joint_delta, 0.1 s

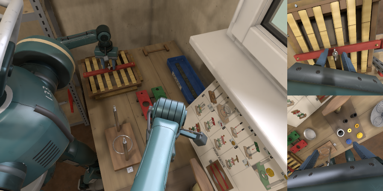R joints 118 17 -106 97 -64 80 -105, 416 -18 272, 0 0 -100, 0 -100 0, 110. L joints -49 41 55 118 61 -99 -108, 172 532 61, 0 0 -100, -100 7 0, 43. Torso joints 392. Base. Camera 364 -245 845, 0 60 -80, 100 2 1

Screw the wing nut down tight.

R501500500500501501500500 L543476500501474463755521 B500500500
